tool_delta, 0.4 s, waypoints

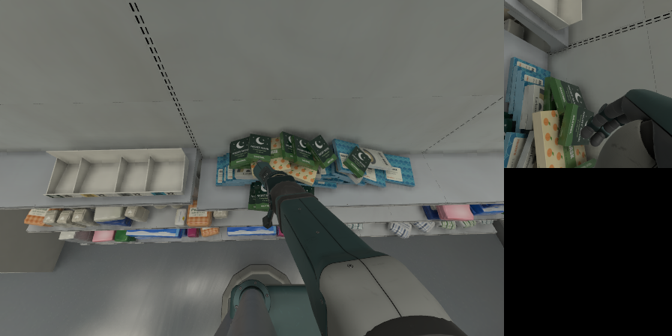R 66 560 265, 38 87 31, -66 3 75, 52, tips 15 13 125, 21 80 126, 4 81 125. Base. Head 90 62. Camera 890, 0 88 47, 100 0 0

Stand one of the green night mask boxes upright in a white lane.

R505533532503467437487t500505500i500493500m500492500 B500500500 E499500
